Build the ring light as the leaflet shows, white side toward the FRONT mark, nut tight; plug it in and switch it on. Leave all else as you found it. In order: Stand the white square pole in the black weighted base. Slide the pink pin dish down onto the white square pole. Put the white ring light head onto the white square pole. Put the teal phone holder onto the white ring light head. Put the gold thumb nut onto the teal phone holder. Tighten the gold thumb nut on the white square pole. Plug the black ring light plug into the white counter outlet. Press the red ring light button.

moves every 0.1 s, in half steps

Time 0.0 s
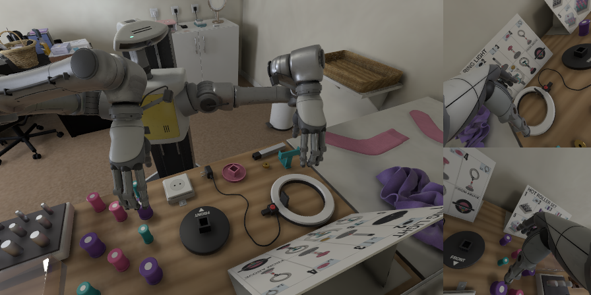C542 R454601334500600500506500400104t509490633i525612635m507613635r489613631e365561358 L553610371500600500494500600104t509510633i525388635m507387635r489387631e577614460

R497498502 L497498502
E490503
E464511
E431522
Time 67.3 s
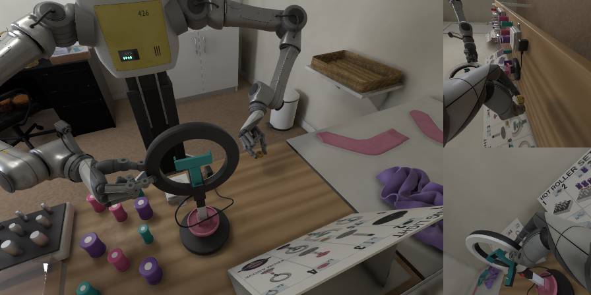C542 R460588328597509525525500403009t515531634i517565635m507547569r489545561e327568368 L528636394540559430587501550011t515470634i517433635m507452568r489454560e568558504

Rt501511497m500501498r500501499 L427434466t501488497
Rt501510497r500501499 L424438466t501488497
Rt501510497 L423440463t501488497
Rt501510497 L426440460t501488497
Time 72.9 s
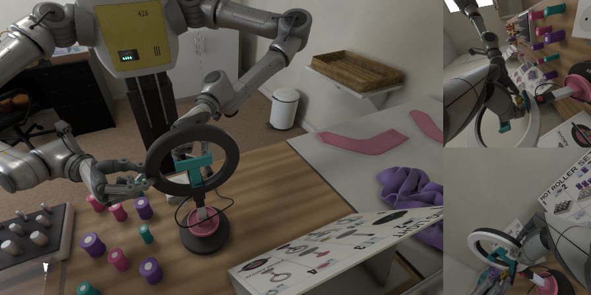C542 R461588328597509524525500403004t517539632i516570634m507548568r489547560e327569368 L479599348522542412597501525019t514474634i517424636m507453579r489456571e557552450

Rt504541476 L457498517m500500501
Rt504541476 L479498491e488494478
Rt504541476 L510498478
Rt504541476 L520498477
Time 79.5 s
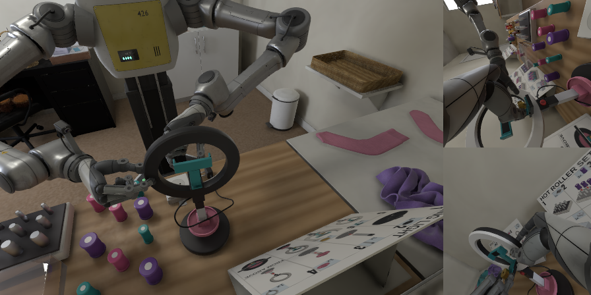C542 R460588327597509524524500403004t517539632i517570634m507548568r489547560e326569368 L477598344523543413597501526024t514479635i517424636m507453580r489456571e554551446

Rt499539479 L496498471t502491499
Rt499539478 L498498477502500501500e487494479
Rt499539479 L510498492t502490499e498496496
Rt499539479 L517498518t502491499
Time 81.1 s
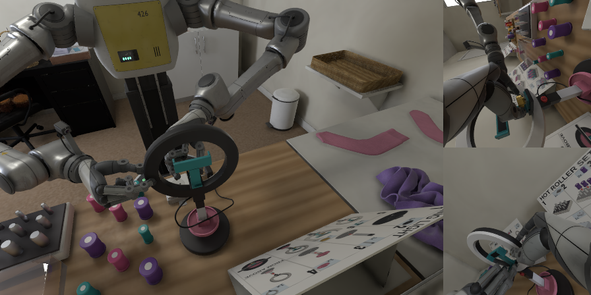C542 R460588327597508525525500403004t517539632i517570634m507548568r489547560e327569368 L478598339524544414596501527020t514475634i517424636m507453580r489456571e553551444

Rt498538479 L512496551e519494529
Rt498538479 L489498555t501497499e511494517
Rt498538479 L460498531e491498484
Rt498538479 L463498502t500502500
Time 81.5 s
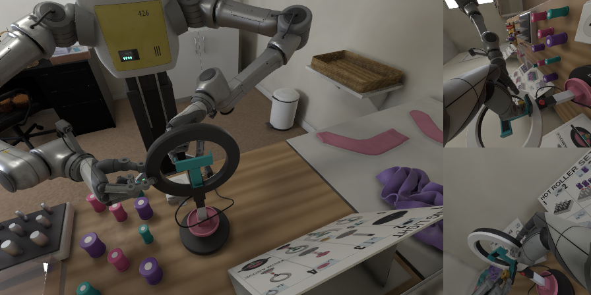C542 R461588328597509525525500403004t517539632i517570634m507548568r489547560e327569368 L476598348523544413596501527016t515471634i517424636m507453580r489456571e555549447

Rt498537480 L497498483t500502500
Rt498537479 L518498476
Rt498538479 L518498476
Rt498537479 L507500471
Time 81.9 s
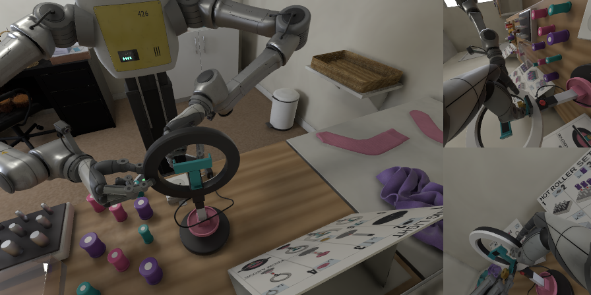C542 R460588327597509524524500403004t517539632i517571634m507548568r489547560e326569368 L477598344524544414596501527022t514477634i517424636m507453580r489456571e554549445

Rt498537479 L496500466t501495500
Rt498538479 L498498474t501492500
Rt498538479 L513496492t502491500
Rt498537479 L518496519t502491499
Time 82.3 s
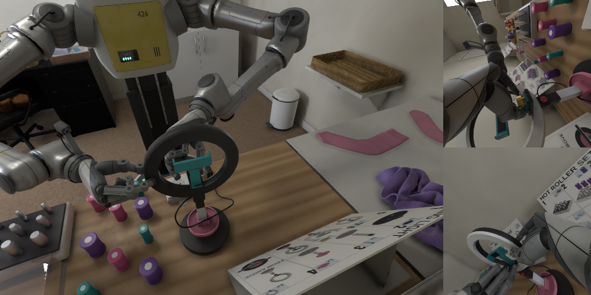C542 R460588327597508525525500403004t517539632i517570634m507548568r489547560e327569368 L478599339524544414596501527020t514475634i517424636m507453580r489456571e553550444

Rt498538479 L512496551
Rt498538479 L488496554t500499500
Rt498538479 L460496531
Rt498538479 L464498503t500503500
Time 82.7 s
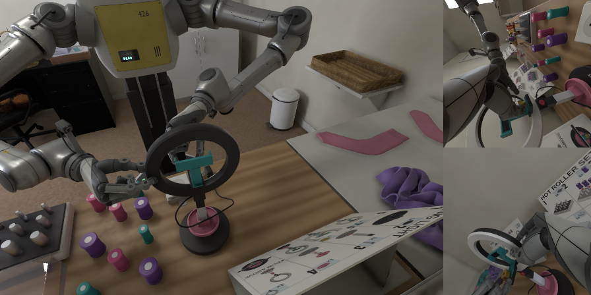C542 R461588328597509525525500403004t517539632i517570634m507548568r489547560e327569368 L476598348523544413596501527017t515472634i517424636m507453580r489456571e555550447

Rt498538479 L498500482t500503500e493498488
Rt498537479i511441458 L518500476e498496496
Rt498537479 L518500476t501498500
Rt498537479 L507500471t501497500
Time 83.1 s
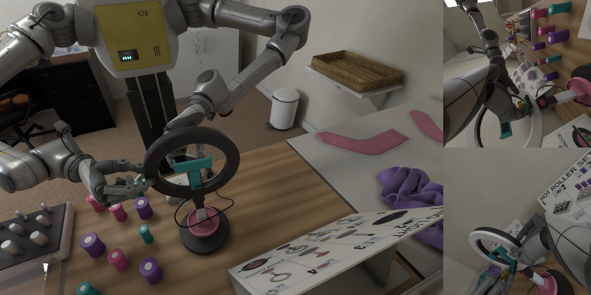C542 R460588327597509524524500403004t517539632i517570634m507548568r489547560e327569368 L477598344524544414596501527023t514478634i517424636m507453580r489456571e554549445

Rt498538479 L497498469t501494500
Rt498538479i511441459 L498498477t501492499
Rt498538479 L513498492t502491499
Rt498538479 L517496518t502491499
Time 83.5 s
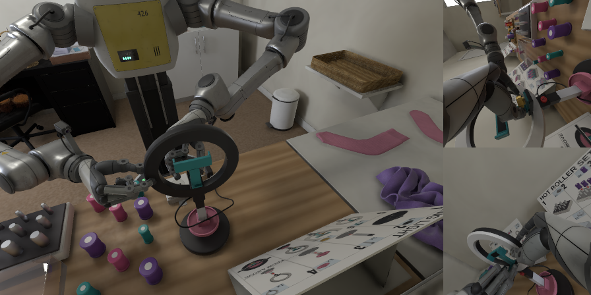C542 R460588328597508525525500403004t517539632i518570634m507548568r489547560e327569368 L478599339524544414596501527020t514475634i517424636m507453580r489456571e553550444

Rt498538479 L510496550t501494499
Rt498538479 L489496555
Rt498538479 L463496530t500498499
Rt498538479 L466498501t500503500
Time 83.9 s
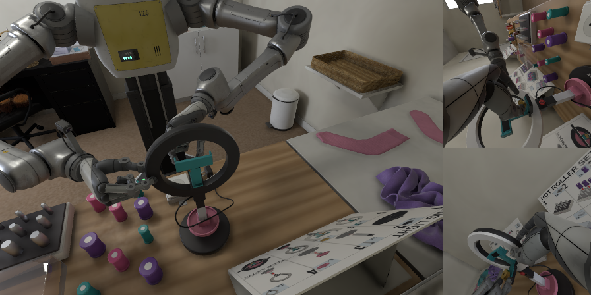C542 R461588328597509525525500403004t517539632i518570634m507548568r489547560e327569368 L476598348523544413596501527016t515471634i517424636m507453580r489456571e555550447

Rt498538479 L497500483t500503501
Rt498538479 L517500478
Rt498538479 L518500476
Rt498537479 L507500471
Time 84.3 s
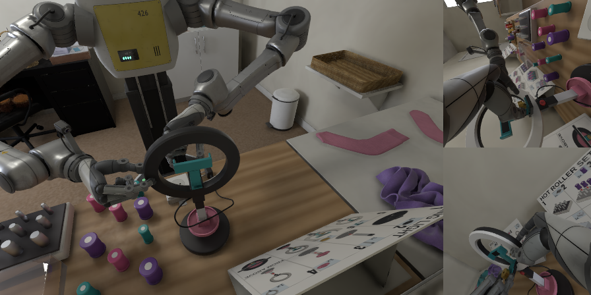C542 R460588328597509524524500403004t517539632i517571634m507548568r489547560e327569368 L477598344524544414596501527023t514478635i517424636m507453580r489456571e554550446

Rt498537479 L498500467t501495499
Rt498537479 L499498476t501492499
Rt498538479 L513498492t502491499
Rt498538479 L517498518e512496518
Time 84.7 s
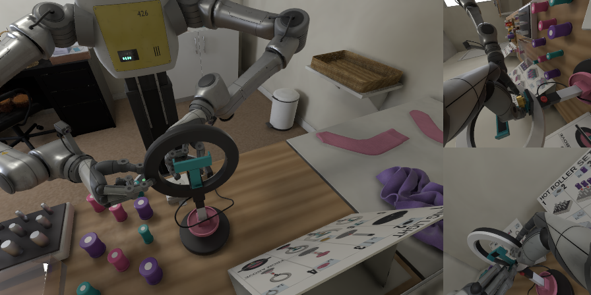C542 R460588327597508525525500403004t517539632i518570634m507548568r489547560e327569368 L478599339524544414596501527020t514475634i517424636m507453580r489456571e553551444

Rt498538479 L510496550t501494499
Rt498538479 L488496554
Rt498538479 L463498530t500498499
Rt498538479 L464498503t500502500
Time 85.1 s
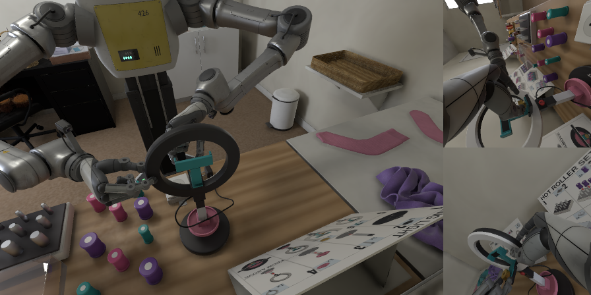C542 R461588328597509525525500403004t517539632i518570634m507548568r489547560e327569368 L476598348523544413596501527016t515471634i517424636m507453580r489456571e555550447

Rt498537479 L497500483t500503500
Rt498537479 L517500478
Rt498537479 L518498476
Rt498537479 L507498471t501497500
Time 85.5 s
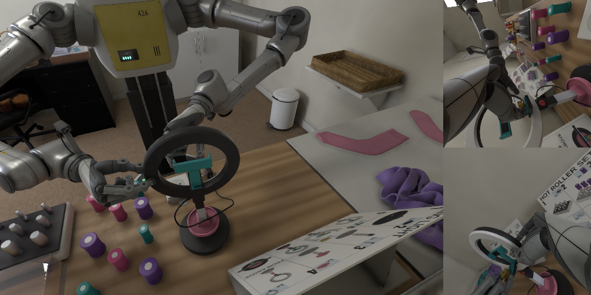C542 R460588327597509524524500403004t517539632i517571634m507548568r489547560e327569368 L477598344524544414596501527023t514478634i517424636m507453580r489456571e554550446

Rt498537479 L498498467t501495500
Rt498537479 L498498477t501492500
Rt498538479 L510498492t502491500
Rt498537479 L516498513
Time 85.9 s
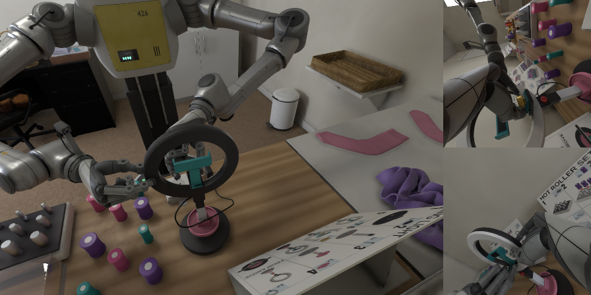C542 R460588327597508525525500403004t517539632i518570634m507548568r489547560e327569368 L478599339524544413596501527021t514476635i517424636m507453580r489456571e553551444

Rt498537479 L507498536t501494499
Rt498538479 L501496539e508492513
Rt498537479 Le504494505
Rt498537479 Lt500498500
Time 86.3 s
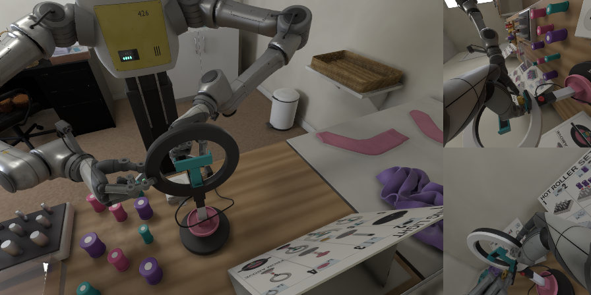C542 R461588328597509525525500403004t517539632i518570634m507548568r489547560e327569368 L479598345524544413596501527017t515472634i517424636m507453580r489456571e555550447

Rt498537479 L497500501t500499500
Rt498537479
Rt498537479 Lt500500499
Rt498537479 L495498504
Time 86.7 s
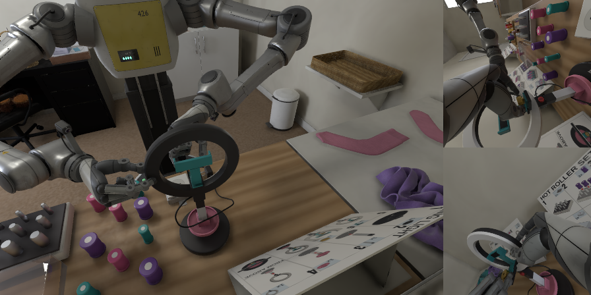C542 R460588328597509525525500403004t517539632i518570634m507548568r489547560e327569368 L479599345524544413596501527017t515473634i517424636m507453580r489456571e555550447

Rt498537479 L475498512
Rt498537479 L459498518t500500501
Rt498537480 L479498506498498499500t501497500
Rt498537480i511441458 L508498488
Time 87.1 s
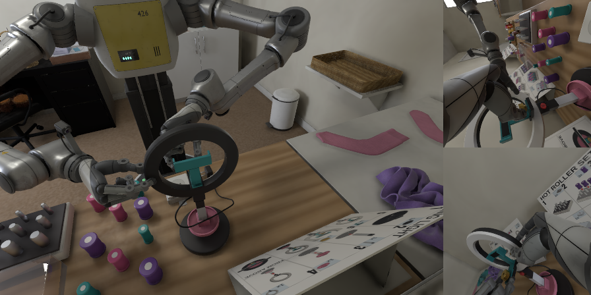C542 R460588328597509525525500403004t517540632i518571634m507548568r489547560e327569368 L475599346525544413596501528025t514480635i517424636m507453580r489456571e554550445

Rt498537480 L516498480t502491499
Rt498537480 L509498475t502491499
Rt498537480 L500498471t502491499
Rt498537480 L493498471t502489499
